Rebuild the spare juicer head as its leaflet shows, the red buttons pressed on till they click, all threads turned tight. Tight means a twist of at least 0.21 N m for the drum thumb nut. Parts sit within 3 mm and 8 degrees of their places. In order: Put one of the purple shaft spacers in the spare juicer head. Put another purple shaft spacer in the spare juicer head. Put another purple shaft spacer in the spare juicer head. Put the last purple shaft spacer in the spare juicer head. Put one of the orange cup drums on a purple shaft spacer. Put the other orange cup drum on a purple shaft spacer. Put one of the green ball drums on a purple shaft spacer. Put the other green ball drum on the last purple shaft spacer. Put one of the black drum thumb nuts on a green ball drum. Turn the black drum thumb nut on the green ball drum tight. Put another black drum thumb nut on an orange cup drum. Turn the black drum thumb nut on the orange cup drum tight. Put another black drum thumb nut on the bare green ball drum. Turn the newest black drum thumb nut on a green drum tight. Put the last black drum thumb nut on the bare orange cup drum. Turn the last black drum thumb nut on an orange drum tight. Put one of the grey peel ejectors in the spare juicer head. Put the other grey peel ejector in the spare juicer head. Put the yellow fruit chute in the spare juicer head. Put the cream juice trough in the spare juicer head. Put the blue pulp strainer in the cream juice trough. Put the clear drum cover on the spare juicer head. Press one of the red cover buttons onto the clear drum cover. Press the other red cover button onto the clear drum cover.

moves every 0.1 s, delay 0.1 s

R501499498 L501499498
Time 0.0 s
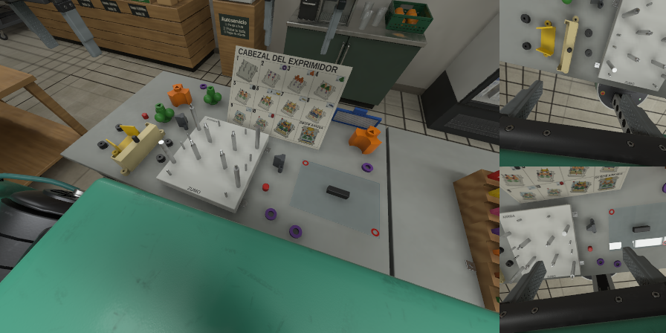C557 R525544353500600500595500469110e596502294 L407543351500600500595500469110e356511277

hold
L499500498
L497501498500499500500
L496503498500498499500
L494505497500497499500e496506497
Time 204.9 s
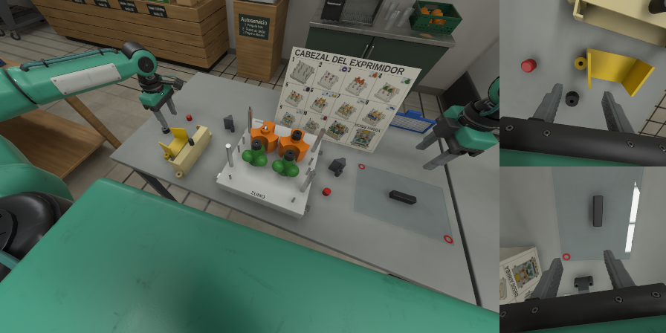C557 R621597319500600500477500403059e658535234 L418618381500600500481500402057e359552309

L470528513501482501500e499504500
L482524507501489501500e501504502
L493516503e502502503
L498506500501499500500e502501504
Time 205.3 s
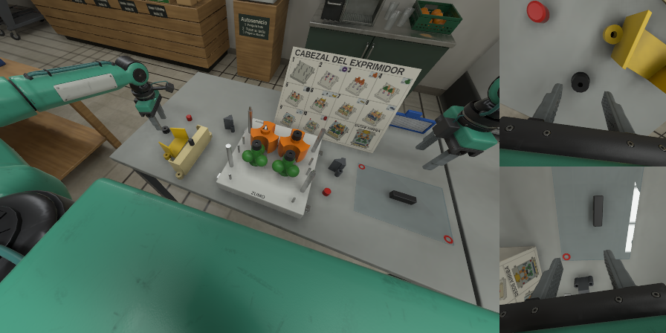C557 R621597319500600500477500403059e659535234 L407629386500600500504500400057e359554308

L500500499
hold
hold
L501499499
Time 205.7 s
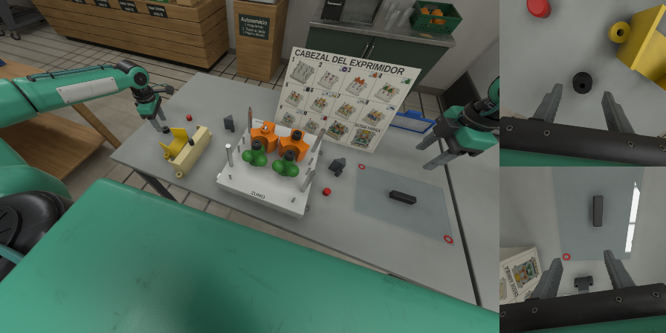C557 R621597319500600500477500403059e659535234 L407630386500600501504501400057e359554308

hold
L502499499
L503499499
hold
hold
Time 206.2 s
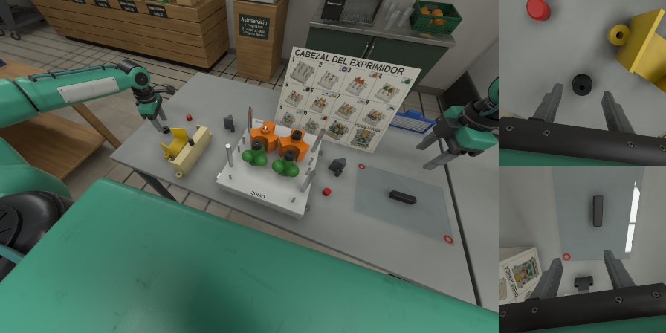C557 R621597319500600500477500403059e658535234 L408630386500600501504501400057e359554309

hold
L500506499499497500500
L500514500499495500500
L501517500500496500500
L500515499
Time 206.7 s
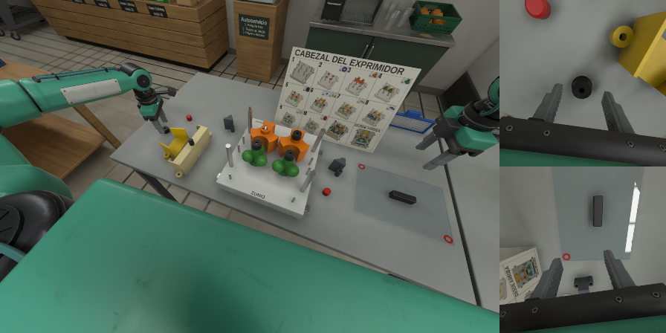C557 R621597319500600500477500403059e658535234 L408634386500600500509500400057e360555310

L500508499
hold
hold
L500499499500500500460
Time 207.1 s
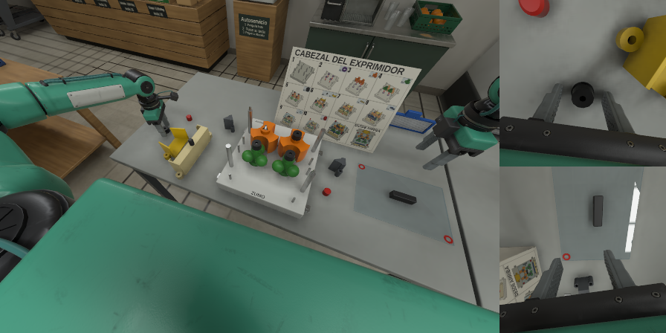C557 R621597319500600500477500403059e658535234 L408638386500600500510500400057e360555311

L500499499500500500460
L500499499500500500460
L500499498500500500470
hold
